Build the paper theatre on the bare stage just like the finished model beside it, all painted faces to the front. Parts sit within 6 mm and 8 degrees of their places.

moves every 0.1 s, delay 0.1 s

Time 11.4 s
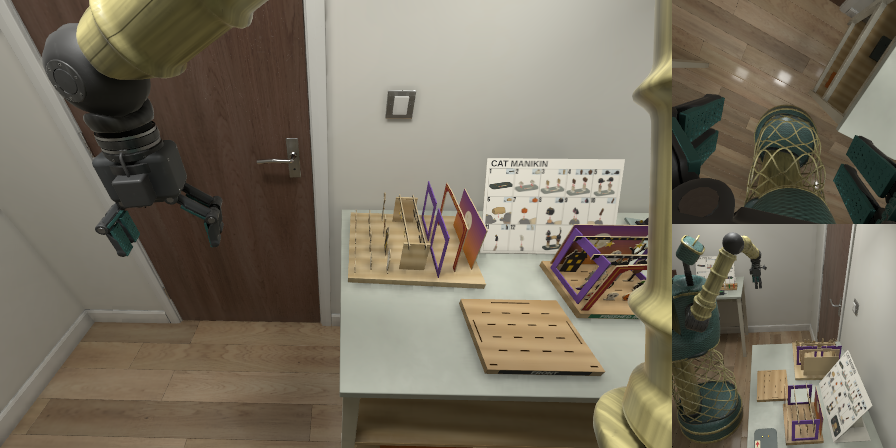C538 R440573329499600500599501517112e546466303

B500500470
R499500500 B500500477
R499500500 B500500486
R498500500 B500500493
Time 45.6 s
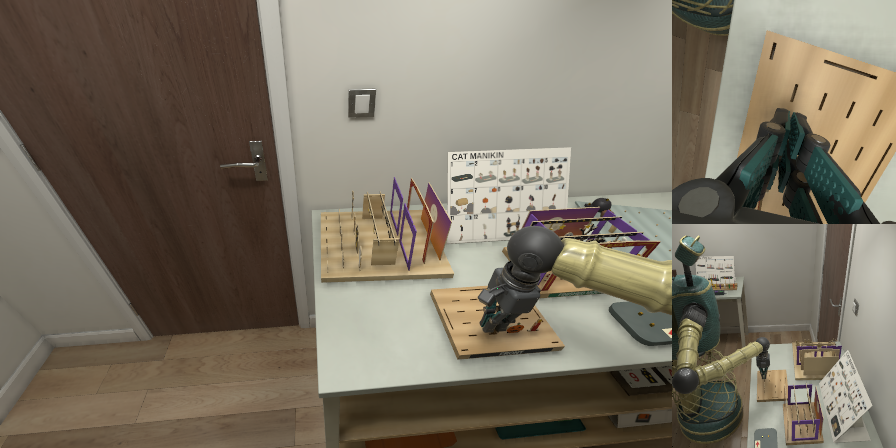C538 R592651345500600500491500600003e682580266

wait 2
R499502500
R499503500500499500500
R500504500
R500505500
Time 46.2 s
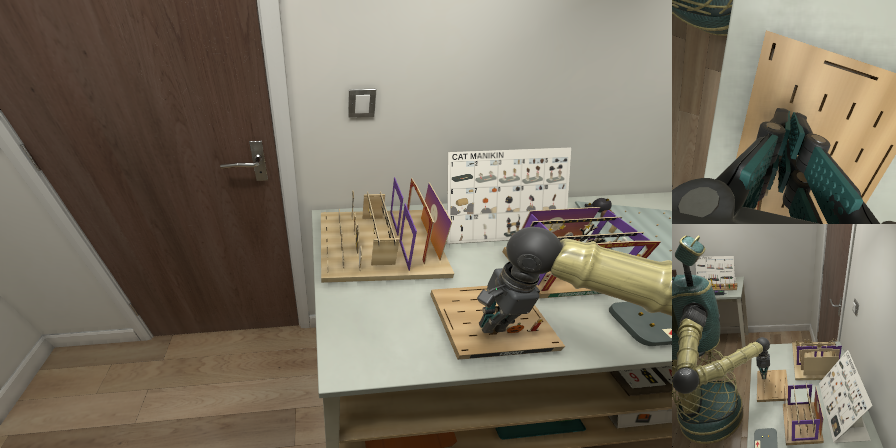C538 R592652345500600500490500600003e682580267

R500505500
R499505500
R500506500
R500506500
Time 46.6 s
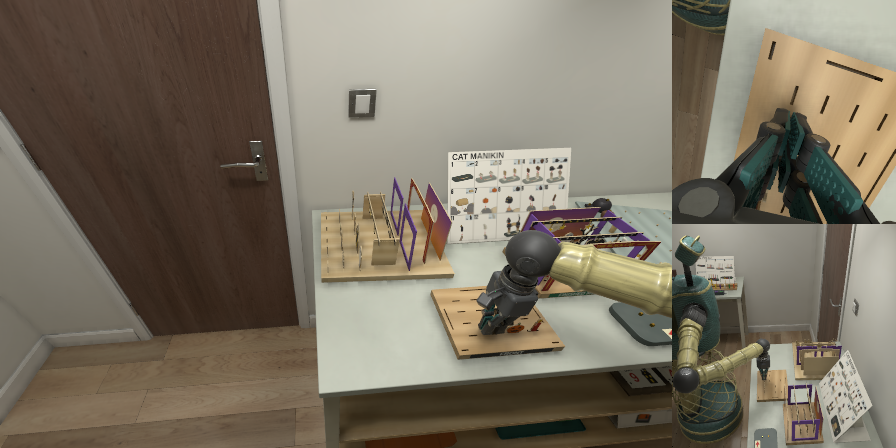C538 R592655345500600500490500600003e682580267

R500505499
R500504499
hold
R500501500
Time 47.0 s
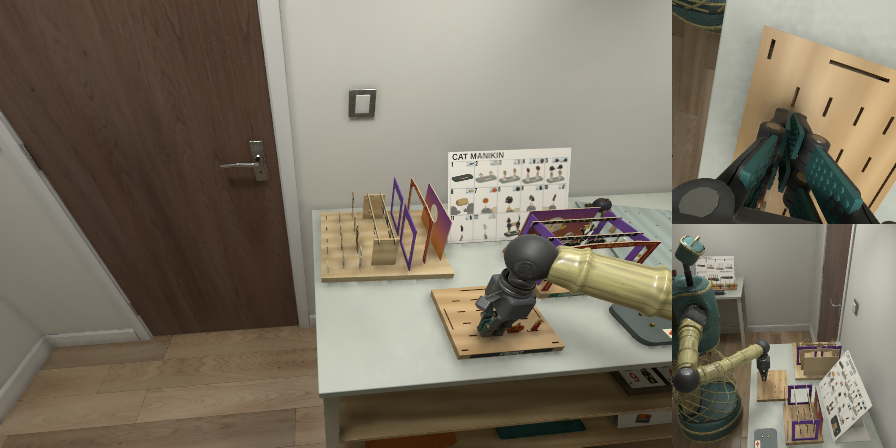C538 R592657345500600500490500600003e682580267

hold
hold
R500501500500500500510
R500501500500500500507
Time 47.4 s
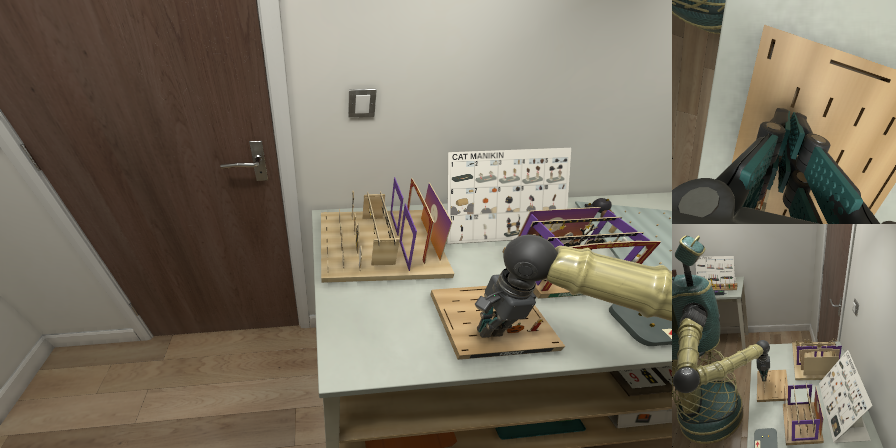C538 R592657345500600500490500600003e682580267

hold
R499499500
R499495500
R499488500
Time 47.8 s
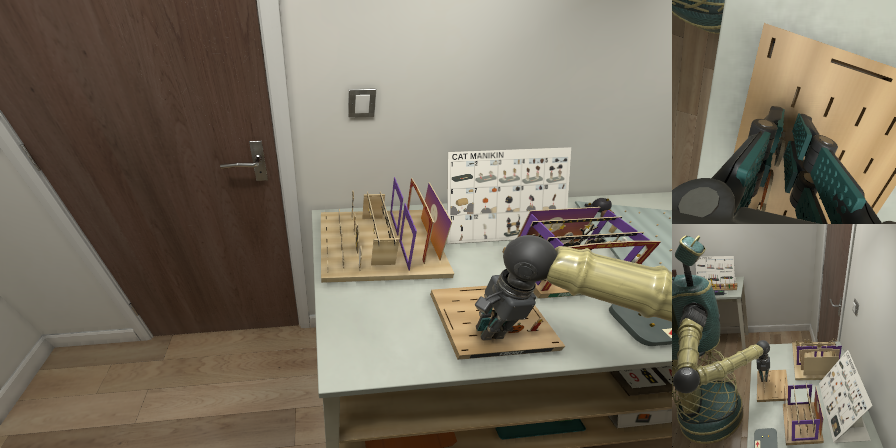C538 R592657345500600500490500600013e682580267

R499478500
R499467500
R493463503500501500500
R482468509500504500500
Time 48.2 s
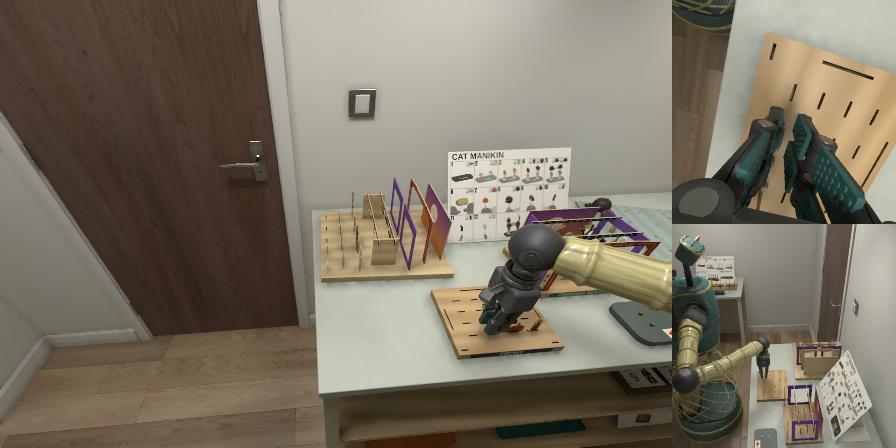C538 R592646345500600500491500600013e682579267

R471477517499508499500
R464487521499513499500e479442550
R460494523500517500500e473447552
R457496524500521501500e468452553
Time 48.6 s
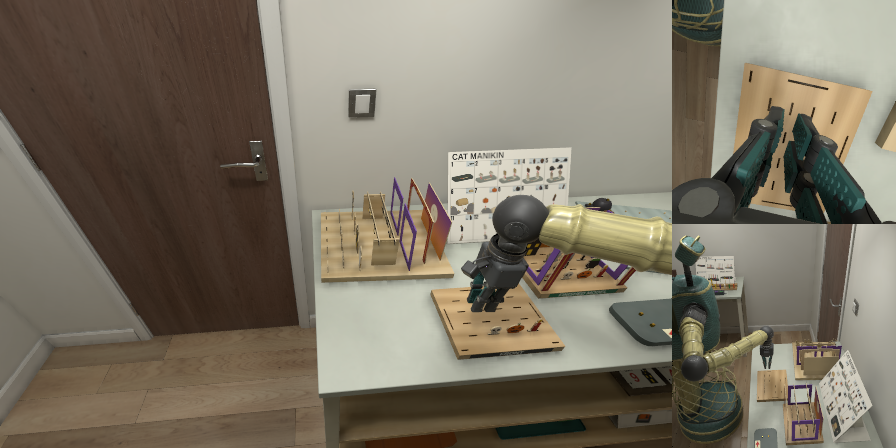C538 R580637353501600500506500600013e673556287

R455496526500524501500e463456553
R453496528501525500500e460462552
R453496527501525500500
R454496526501525501500
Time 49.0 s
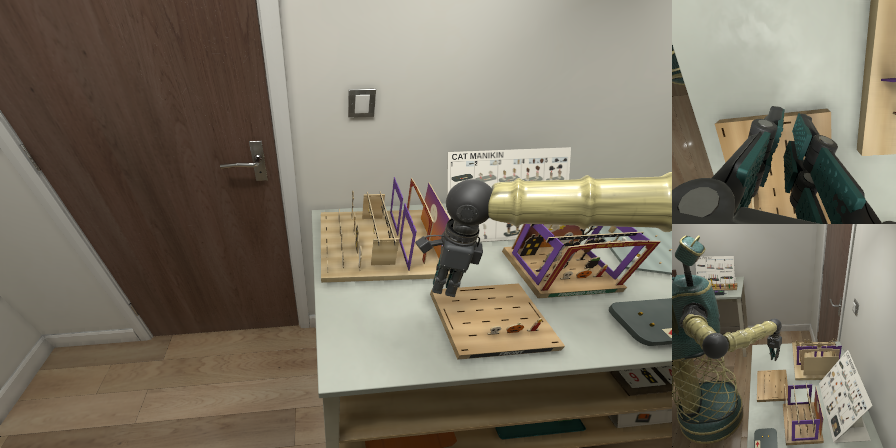C538 R560636364501600499539500592013e656539309

R454496527501525501500
R454495527501525501500e455482538
R453496527501525501500e455485535
R454496527501525501500e454487533
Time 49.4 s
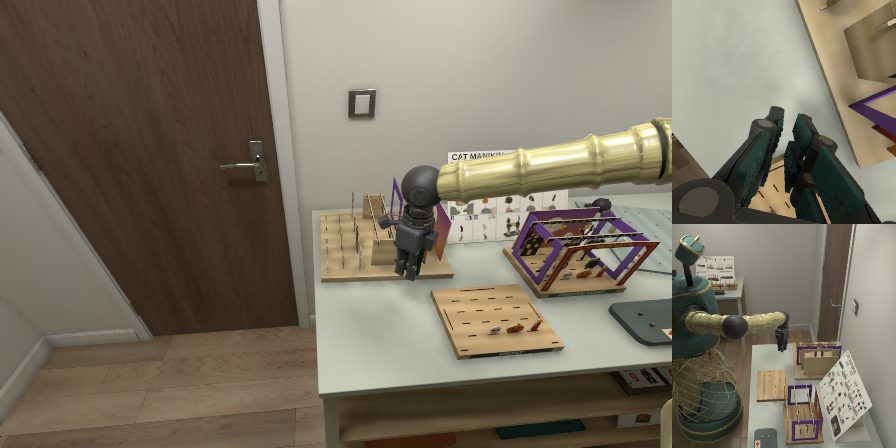C538 R541634375501600500570500571013e636529326

R454496527501525501500e454486530
R453497527501525500500e452489529
R454499527500525500500e452492527
R454500528500525501500e452494525
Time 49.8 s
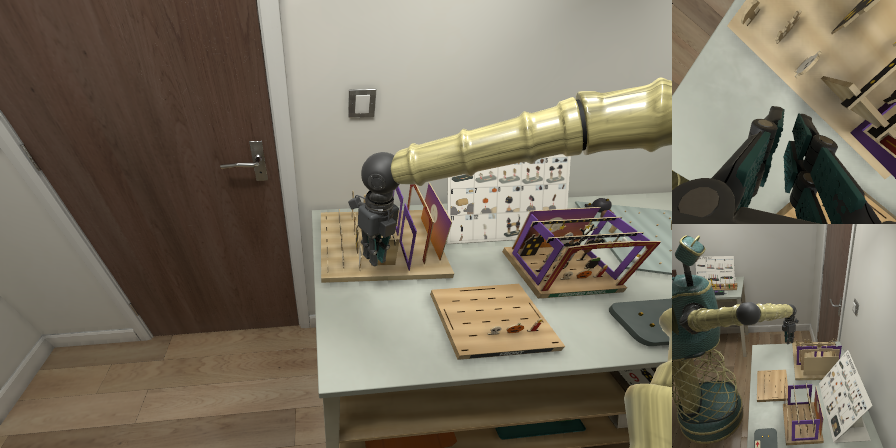C538 R521632387501600500591499541013e614524339

R455503527501524501500e453497523
R455508526501520500500e453504523
R459516523501515500500
R471525517501509501500
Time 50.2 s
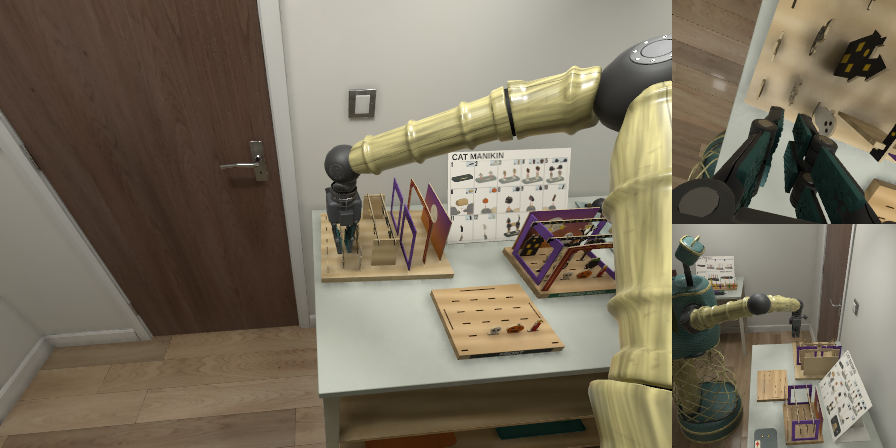C538 R502635398501600499599499510013e594525349

R485529510
R495527505e491515509
R499520502e497512506
R500511500
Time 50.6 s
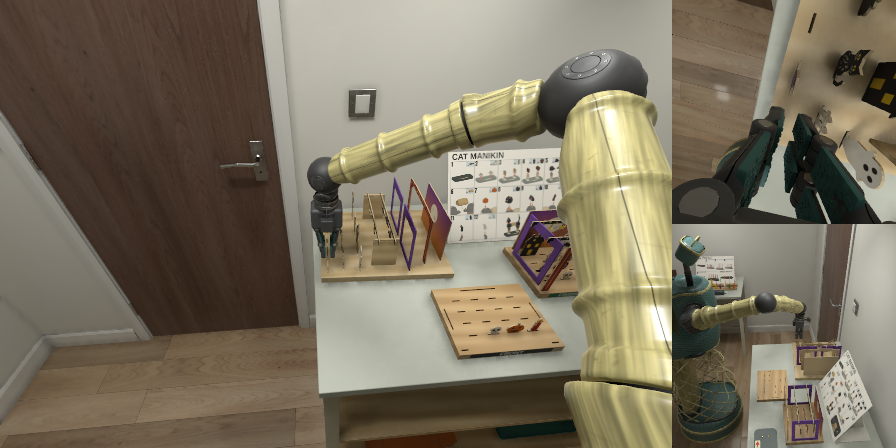C538 R495646402500600499600500505013e587531353

hold
hold
hold
R500501500
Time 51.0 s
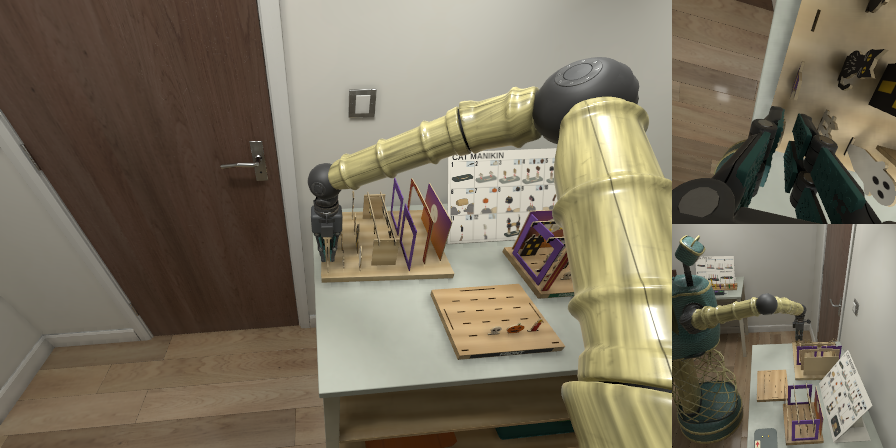C538 R495648402500600500600500505013e587531354

R500505500
R500510500500501500500
R499515500
R499517500
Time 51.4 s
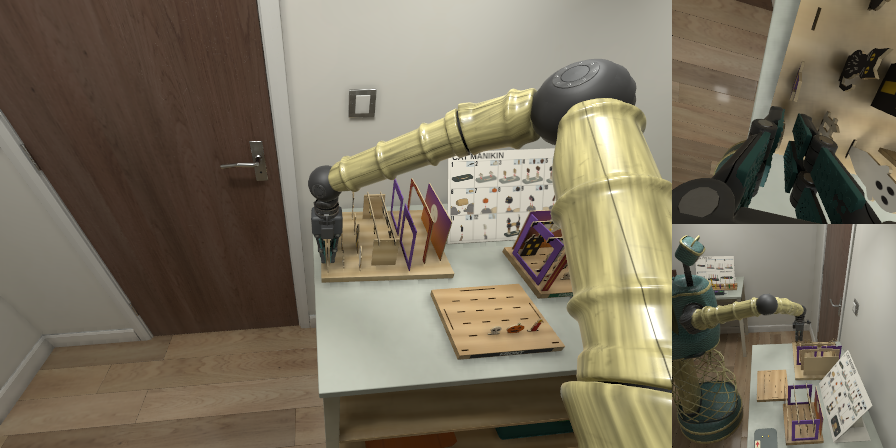C538 R495651402500600500600500504013e586533354

R500514499e498509504
R500509499e500508503
R500504500
R500501500500500500487
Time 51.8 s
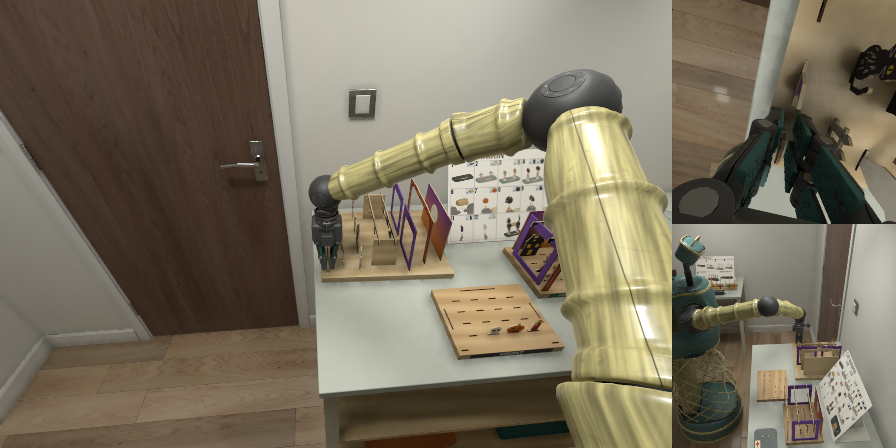C538 R495656402500600500600500504013e586536356

hold
hold
hold
R500499500
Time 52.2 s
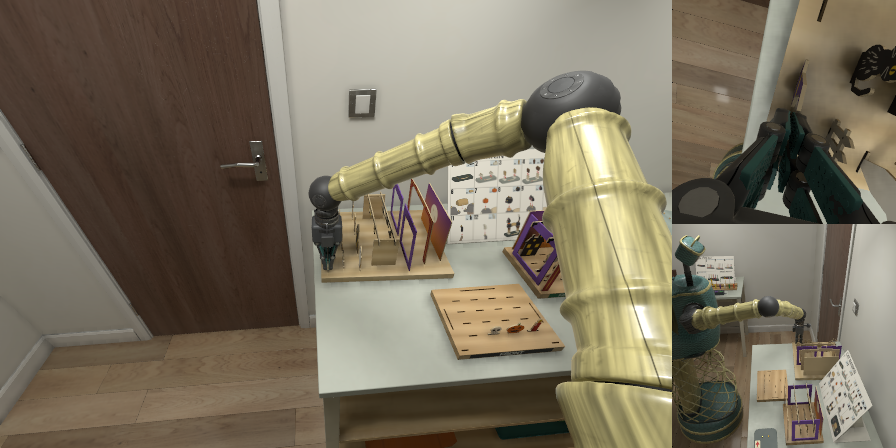C538 R495656402500600500600500504002e586536356

R500493500
R500484500
R500471500
R500462499e507482491
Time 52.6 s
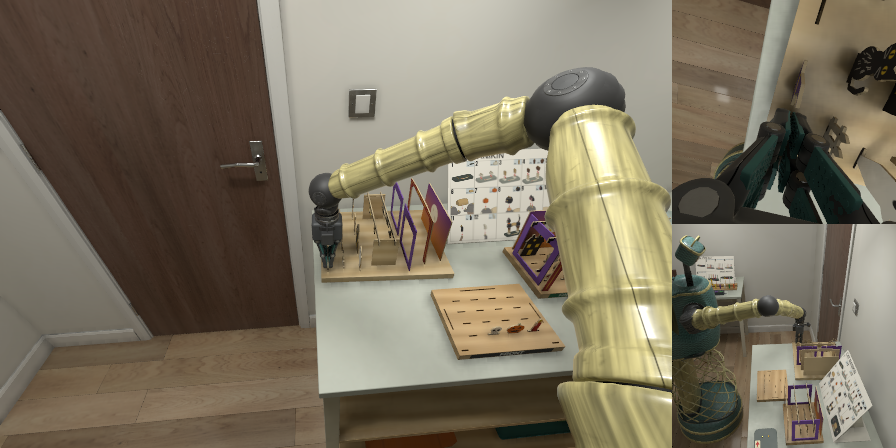C538 R495652402500600500600500504002e587531354

R505462495500499499500e513483489
R512466491500497499500e519483486
R525476483500491500500e531487483
R536483475499485500500e543491479
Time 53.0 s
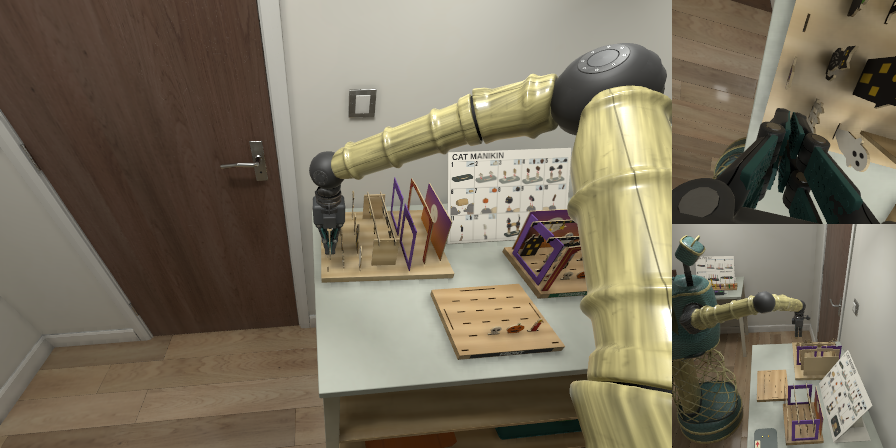C538 R499636399500600501600500508002e596524348

R543490471499479500500e548497478
R544494470499475500500e551502476
R543499470499473499500e548506476
R543502470499472499500e547509475
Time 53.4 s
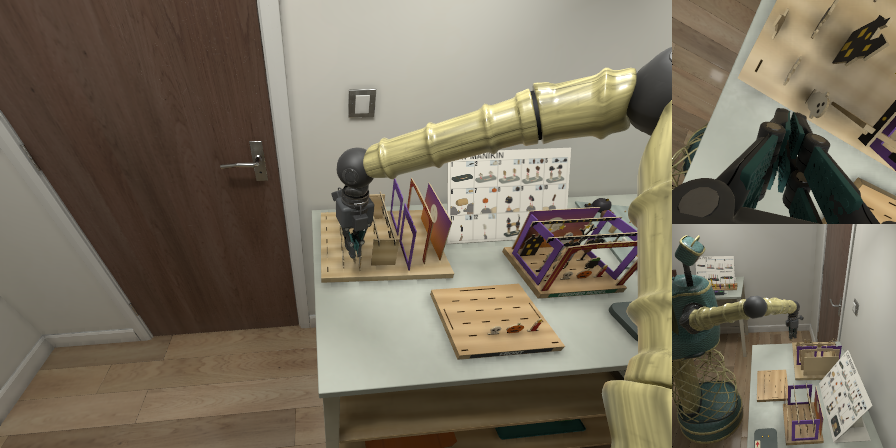C538 R517632387499600500592500539002e617525337

R543505470499473499500e547512474
R544507470499473500500
R543508470499473500500
R543508470499473499500
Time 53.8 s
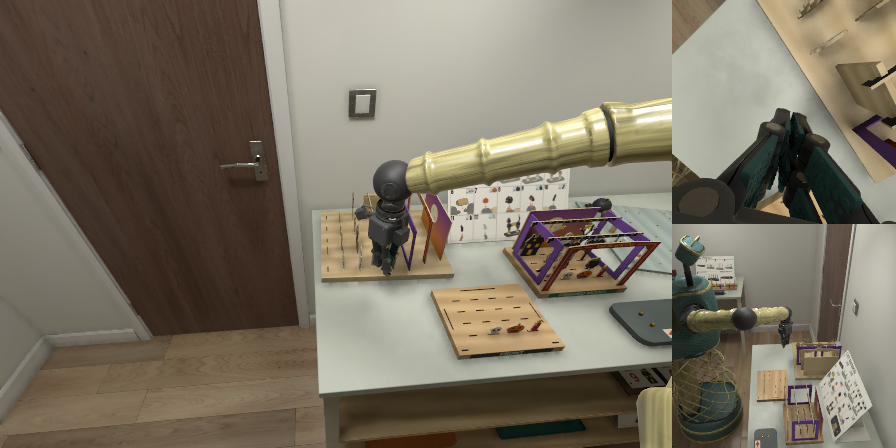C538 R536635374499600500569500572002e638530325

R544508470500473499500e545522464
R543507470500473500500e546527460
R544508470499473500500e544529457
R543508470499473499500e542532455
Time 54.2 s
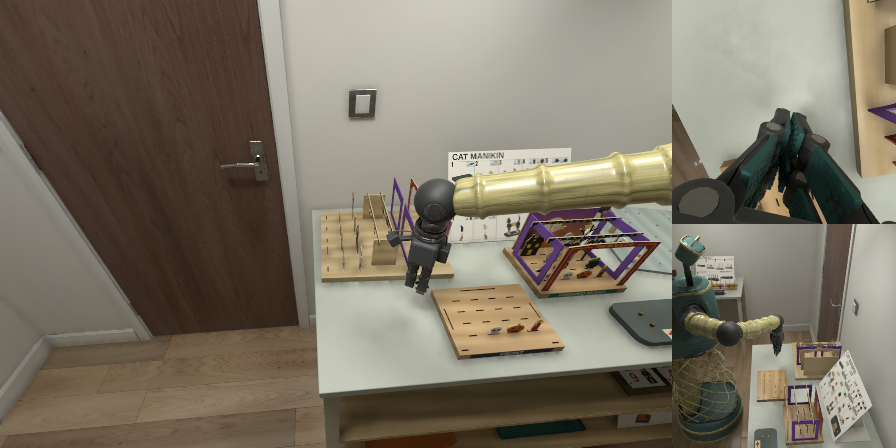C538 R554638361499600500535500594002e658541308

R543508470500474499500
R543508471500476499500
R539514473499482499500
R532519478499489499500
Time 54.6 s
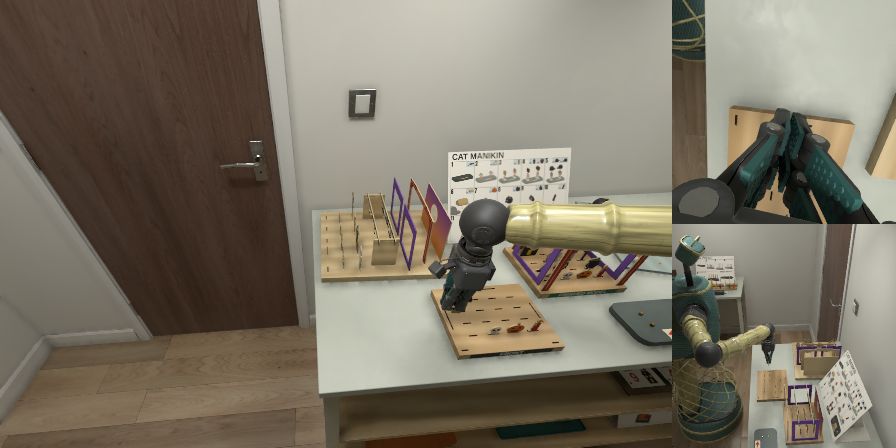C538 R573642349499600501499499600002e674559285

R519521487500494499500
R507519494
R501513499
R500507501
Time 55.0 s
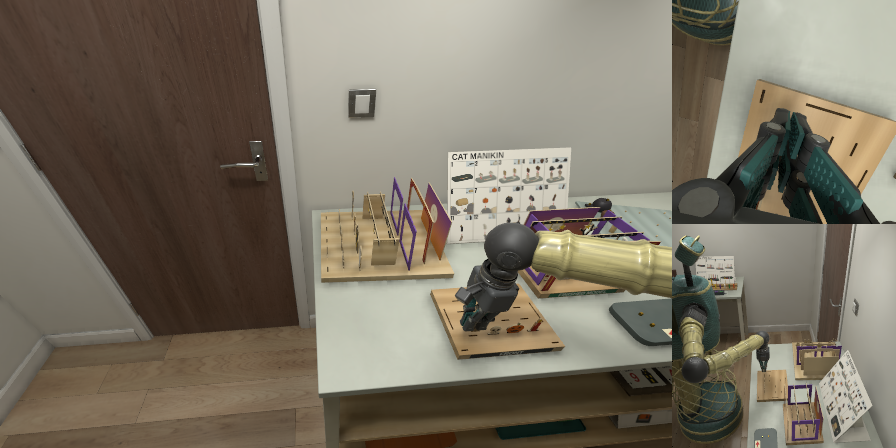C538 R580650344500600500491500600002e677567279

R500502500
hold
hold
hold
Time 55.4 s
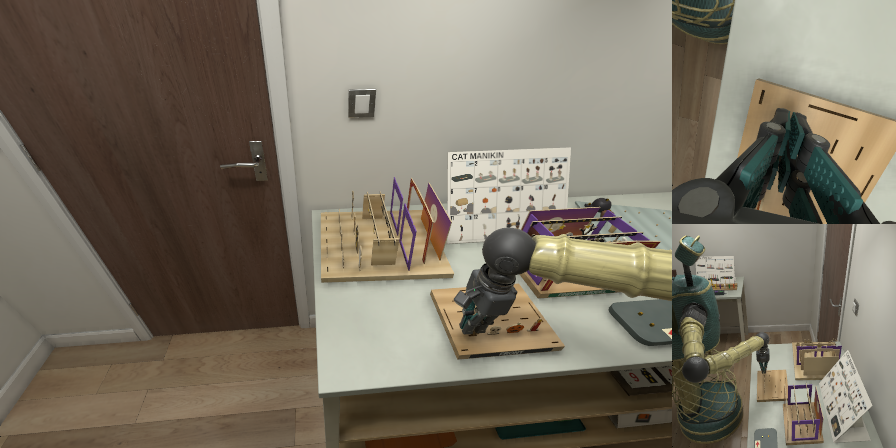C538 R580651344500600500491500600002e677567279

hold
hold
R499501500
R499503501
R499504501
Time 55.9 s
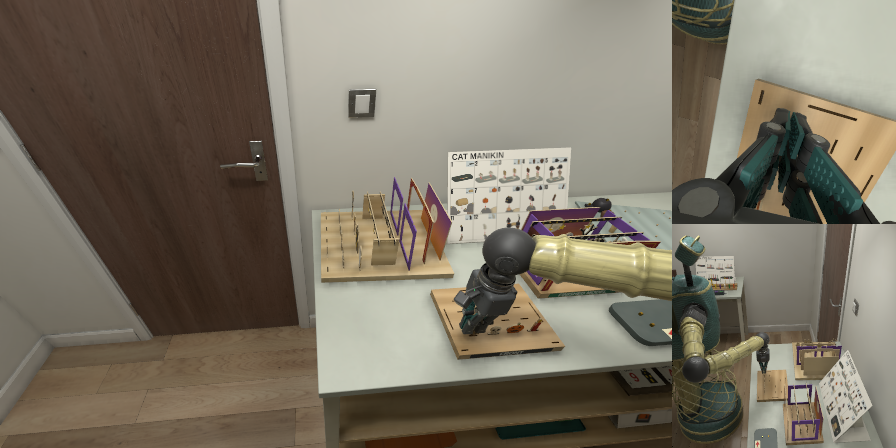C538 R580651344500600500491500600002e677566280

R499505500
R500505499
R500505499
R499505500
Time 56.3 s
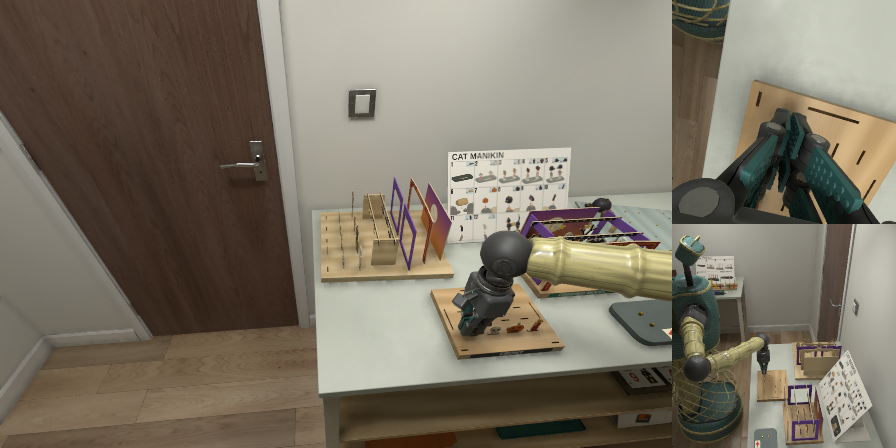C538 R580654344500600500491500600002e677566280

R499505500
R499505500
R500505500
R500503500
